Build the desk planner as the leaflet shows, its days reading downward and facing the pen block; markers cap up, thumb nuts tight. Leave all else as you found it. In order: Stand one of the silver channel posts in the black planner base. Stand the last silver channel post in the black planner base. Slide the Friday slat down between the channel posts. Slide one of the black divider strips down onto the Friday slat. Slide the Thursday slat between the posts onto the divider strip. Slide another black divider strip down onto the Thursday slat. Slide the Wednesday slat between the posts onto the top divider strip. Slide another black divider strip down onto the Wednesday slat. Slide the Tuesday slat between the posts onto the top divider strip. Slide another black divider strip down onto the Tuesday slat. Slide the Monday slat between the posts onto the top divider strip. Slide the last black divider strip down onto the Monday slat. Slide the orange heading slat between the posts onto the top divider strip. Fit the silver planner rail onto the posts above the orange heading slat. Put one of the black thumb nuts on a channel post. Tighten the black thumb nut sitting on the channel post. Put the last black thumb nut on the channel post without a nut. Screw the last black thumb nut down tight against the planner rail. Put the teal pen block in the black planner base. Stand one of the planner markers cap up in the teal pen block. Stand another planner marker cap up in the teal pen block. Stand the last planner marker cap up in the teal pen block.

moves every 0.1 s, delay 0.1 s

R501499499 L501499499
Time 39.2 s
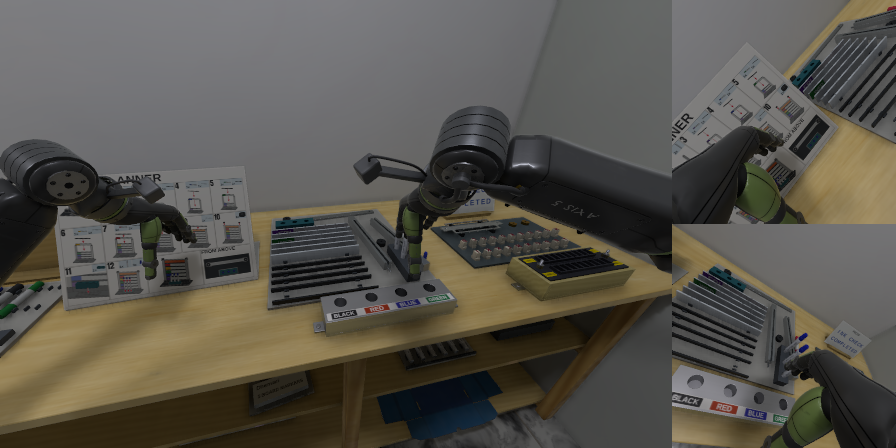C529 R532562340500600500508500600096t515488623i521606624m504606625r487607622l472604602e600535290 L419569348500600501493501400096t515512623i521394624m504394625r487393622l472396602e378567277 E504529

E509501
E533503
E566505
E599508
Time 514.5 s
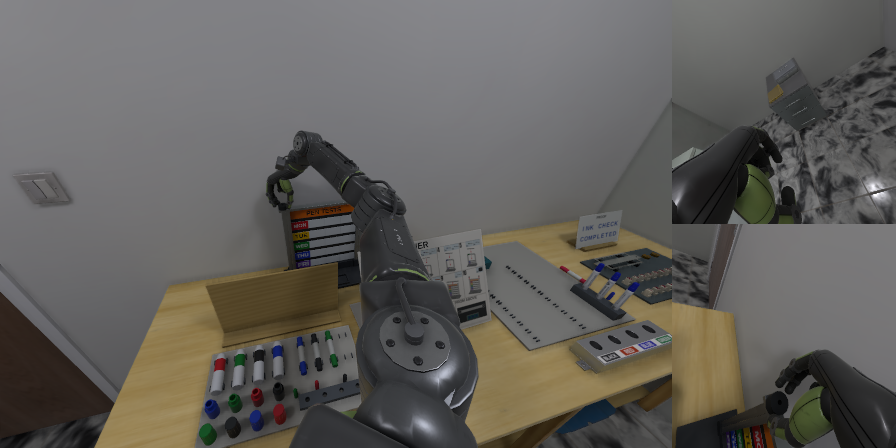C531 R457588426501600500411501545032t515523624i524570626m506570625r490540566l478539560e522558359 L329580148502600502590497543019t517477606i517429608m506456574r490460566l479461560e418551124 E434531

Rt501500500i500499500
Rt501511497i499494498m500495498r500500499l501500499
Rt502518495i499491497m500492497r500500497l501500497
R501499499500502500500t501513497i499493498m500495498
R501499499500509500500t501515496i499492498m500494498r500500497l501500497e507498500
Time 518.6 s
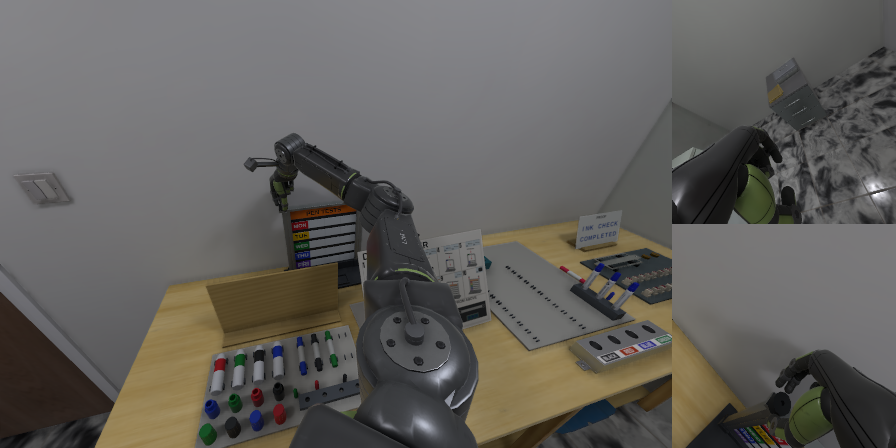C531 R457588425503600500443502582035t515522624i524571626m506572625r490541566l478539559e526559359 L329581148503600502590497543019t517477606i517429608m506456574r490460566l479461560e418551124 E434531

R501499500500471501500
R500499499500483501500
R501499499500493500500
hold
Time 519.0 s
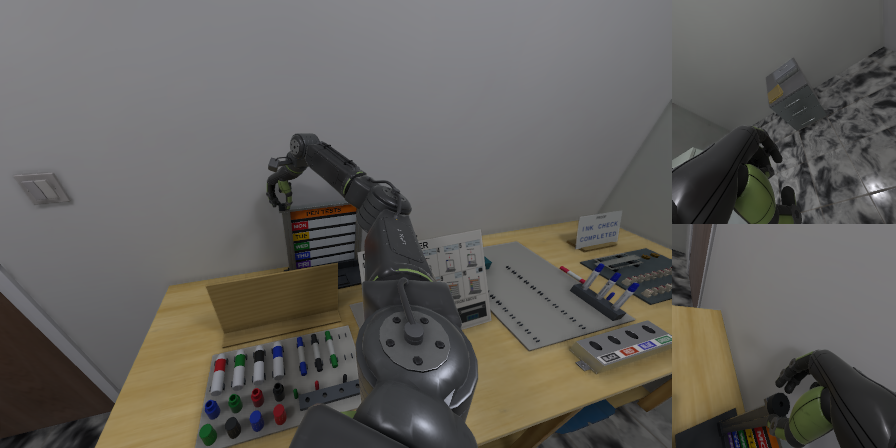C531 R457588425501600500417501555035t515522624i524571626m506572625r490541566l478539559e524558359 L329581148503600502590497543019t517477606i517429608m506456574r490460566l479461560e418551124 E434531

hold
R503498500
R504499501
hold
hold
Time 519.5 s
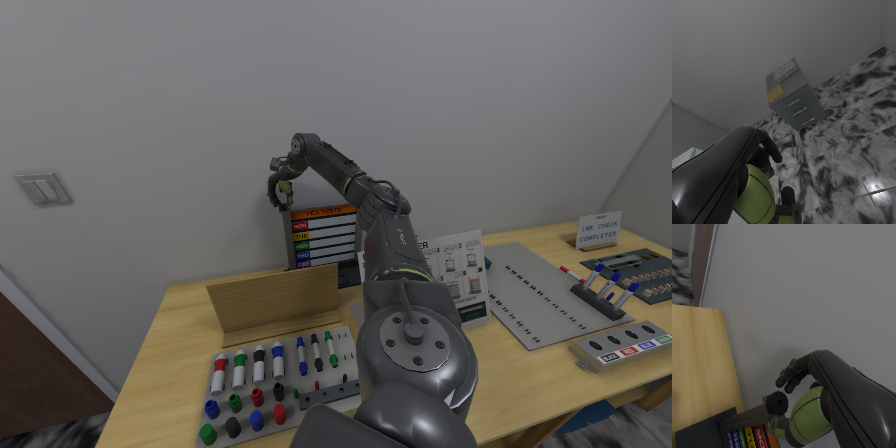C531 R457588426502600500416501555035t515522624i524571626m506572625r490541566l478539559e524558359 L329581148503600502590497543019t517477606i517429608m506456574r490460566l479461560e418551124 E434531

hold
Rt500505500i500494500m500496500
hold
Ri499493499m500495500
Rt500499500m500495500
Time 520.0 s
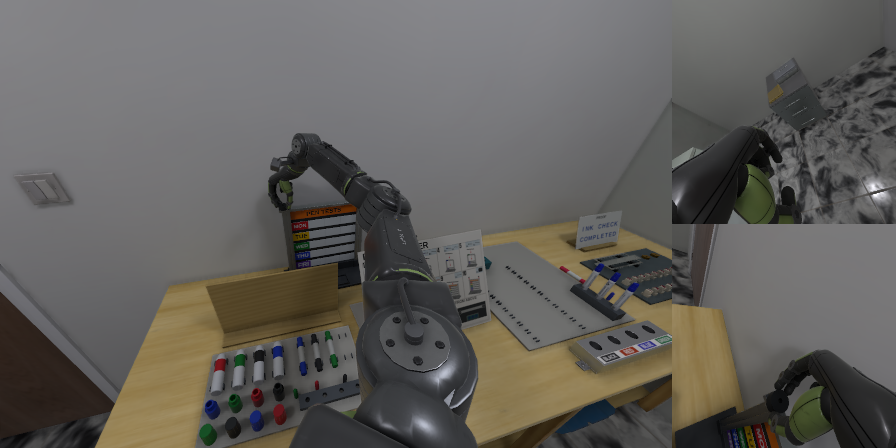C531 R457588426502600500417501555027t515525624i524566626m506568625r490541566l478539559e524558359 L329581148503600502590497543019t517477606i517429608m506456574r490460566l479461560e418551124 E434531

Rt500504499m500499499
Rt501514496i499494498m500496498r500500497l501500498
Rt502522494i499491498m499494497
Rt502522494i499489497m499492497l501500497
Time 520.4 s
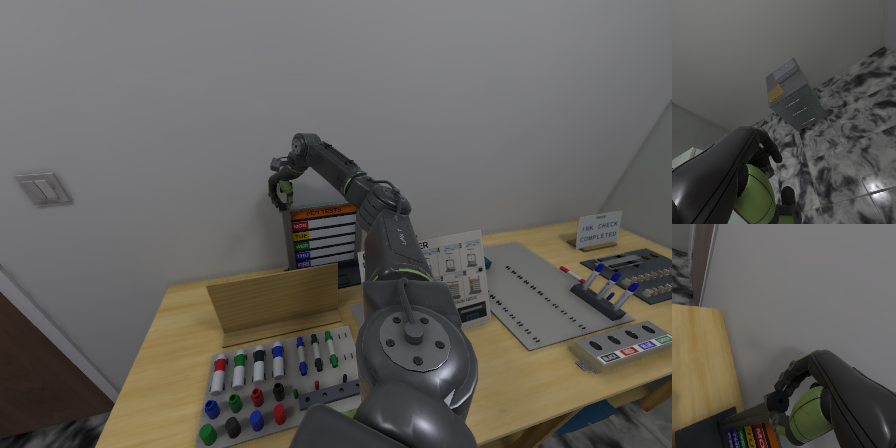C531 R457588426502600500417501555023t515527624i524565625m506566624r490541565l479539558e524558359 L329581148503600502590497543019t517477606i517429608m506456574r490460566l479461560e418551124 E434531

R501498499500504500500t502520494m500491497r500500497
R501498499501511500500i498487496m500491497l500500498
R500498498501522500500r499500497l500500498
R500498498500535500500r499500497l500501498
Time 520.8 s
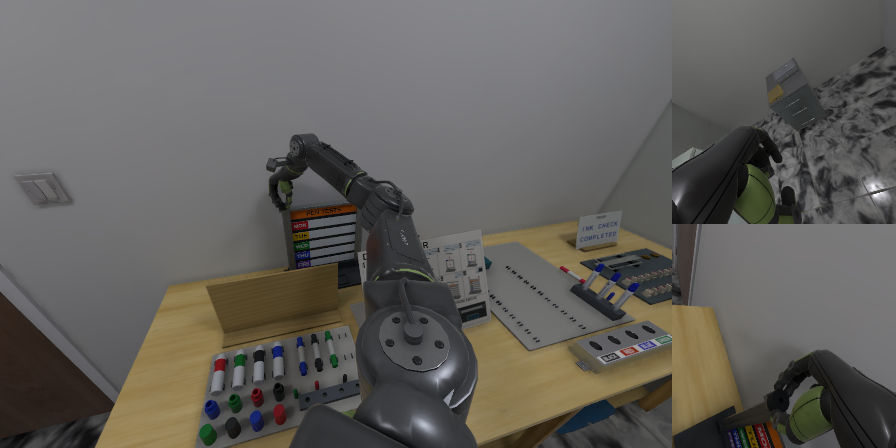C531 R458588426502600501424501565022t514528624i524565625m506565624r491540561l479539555e526558359 L329581148503600502590497543019t517477606i517429608m506456574r490460566l479461560e418551124 E434531

R500499499500544500500
R500499499501549501500t505521493r500501497l500501498
R500499499501550501500t505523492i498487496m500490496l500501498e474497502 Le500500501
R500499500500550500500t505525491i498485495m500488495r500501498l500501498
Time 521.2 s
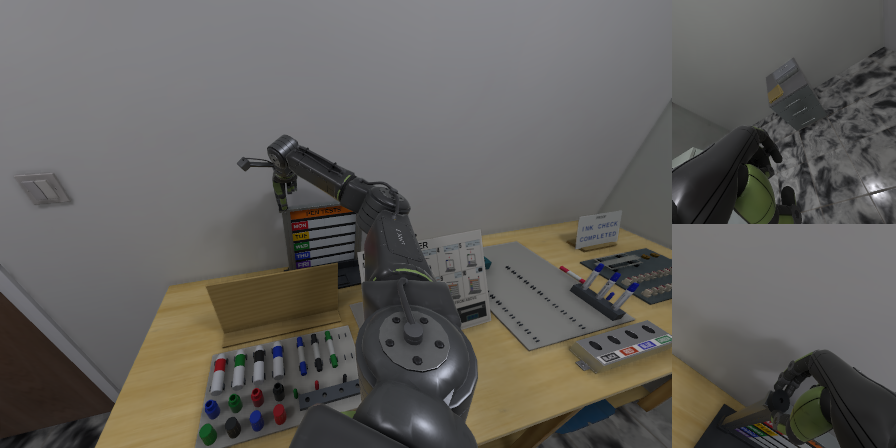C531 R457588426501600501480500598021t513529624i524564625m506565624r490541558l478541553e524559359 L329581148502600502590497543019t517477606i517429608m506456574r490460566l479461560e418551124 E434531

R501498500500550500500t506526491i497485495r500501498
R500499499500548500500l500501499
R500499499500540500500t506524492i497486496m499489496r500501499
R501499498500528500500t506522492i498487496m499490496r500501499
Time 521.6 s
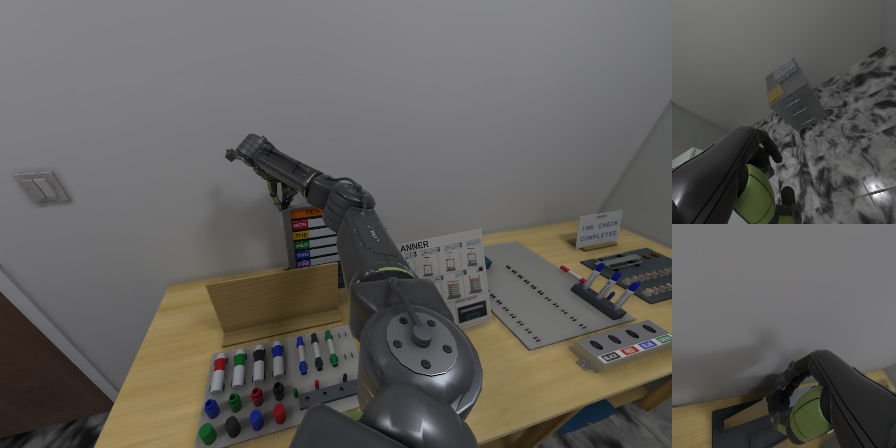C531 R457588426501600501549499587021t513529624i524564625m507565624r490542556l478542551e507556358 L329580148503600502590497543019t517477606i517429608m506456574r490460566l479461560e418550124 E434531

R502499498500517499500t507521493i498488496
Rt508519495i498490497m499491497
Rt508517495m500492497
hold
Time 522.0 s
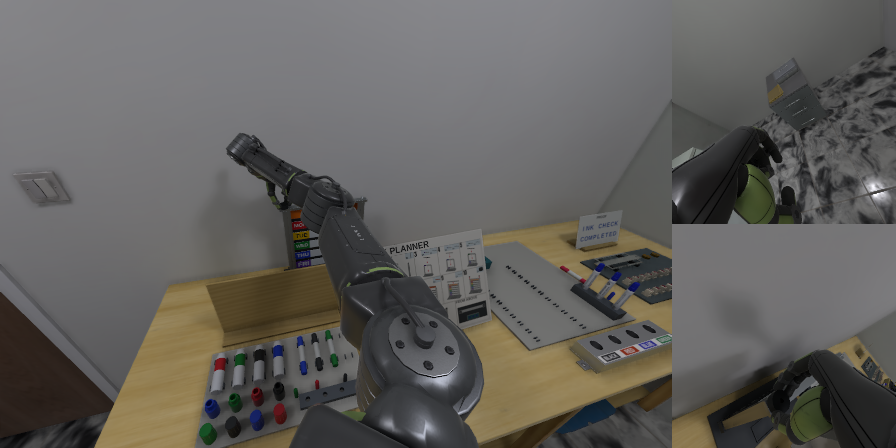C531 R458587426502600501566498575021t512528624i524564625m506565624r490543556l478542551e496555356 L330580148503600502590497543019t517477606i517429608m506456574r490460566l479461560e418550124 E434531

Rt508516495i498491497m500493497
Rt504508498i499495499m499497499
Rt499500500i500499500m499500500
Rt499498500i500502500m500502500
Rt500496500i500504500m500504500
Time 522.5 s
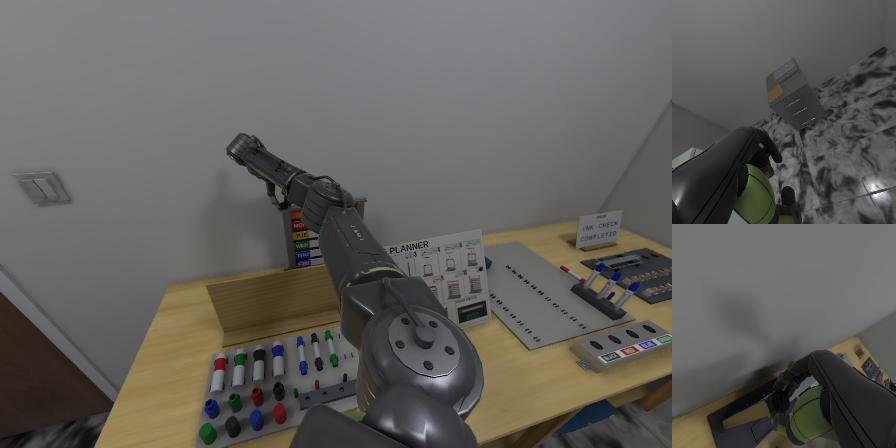C531 R458587426502600501566498575023t512527624i525564626m506566625r490543556l478542551e496555356 L329580148502600502590497543019t517477606i517429608m506456574r490460566l479461560e418550124 E434531

Rt502493500i500510499m500508500r500499502l500499501
Rt502494500i499508499r500498506l501498505
Rt502497501i499505500m500503501r500499505l500499503
Ri499501500r500499503l501498505
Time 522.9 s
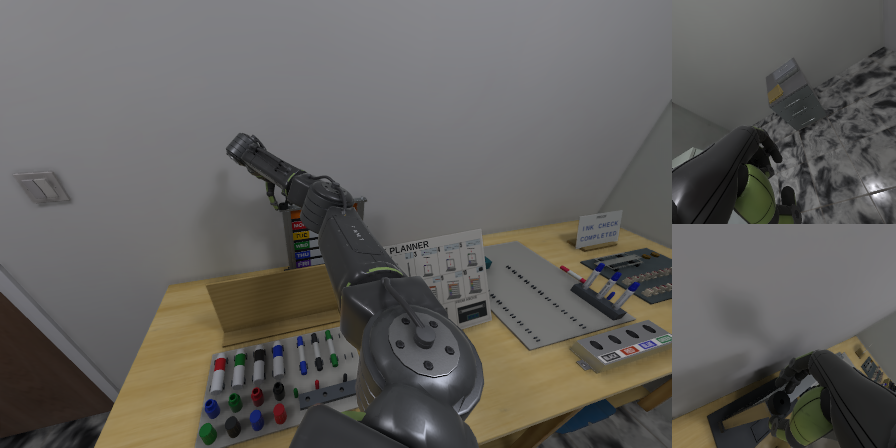C531 R457587426502600500566498575037t513521624i524573625m506573625r490541558l478541553e496555356 L329580148503600502590497543019t517477606i517429608m506456574r490460566l479461560e418550124 E434531

R501499499500496501500r500500502l501499504
R501499499500489501500i500499500r500500502
R502499500500477500500t501500500r500500502l500500502e528502507
R502499500500463500500r500500502l500500502 Le497504502
